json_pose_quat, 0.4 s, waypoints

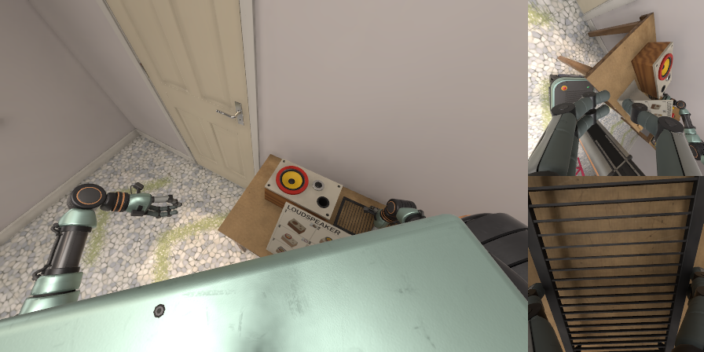R 237 -566 805, 0 0 -100, 75 -67 0, 126, tips 0 -97 129, 12 98 132, -12 97 132. L 415 254 1058, 4 -67 -75, 14 -73 66, 17, tips 0 17 145, 12 -16 147, -12 -17 147. Base. Camera 118 -15 1670, 50 -11 -86, -21 -98 0
{"right": {"position": [0.237, -0.566, 0.805], "rotation": [0.000, 0.913, 0.409, 0.000], "gripper": 0.126, "thumb": [0.000, -0.097, 0.129], "index": [0.012, 0.098, 0.132], "middle": [-0.012, 0.097, 0.132]}, "left": {"position": [0.415, 0.254, 1.058], "rotation": [0.357, 0.931, 0.076, -0.005], "gripper": 0.017, "thumb": [0.000, 0.017, 0.145], "index": [0.012, -0.016, 0.147], "middle": [-0.012, -0.017, 0.147]}, "base": [0.000, 0.000, 0.000]}

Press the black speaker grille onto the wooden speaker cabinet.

{"right": {"position": [0.245, -0.577, 0.887], "rotation": [-0.055, 0.907, 0.417, -0.006], "thumb": [0.000, -0.085, 0.137], "index": [0.012, 0.089, 0.138], "middle": [-0.012, 0.087, 0.139]}, "left": {"position": [0.415, 0.253, 1.058], "gripper": 0.016, "thumb": [0.000, 0.018, 0.145], "middle": [-0.012, -0.016, 0.147]}}
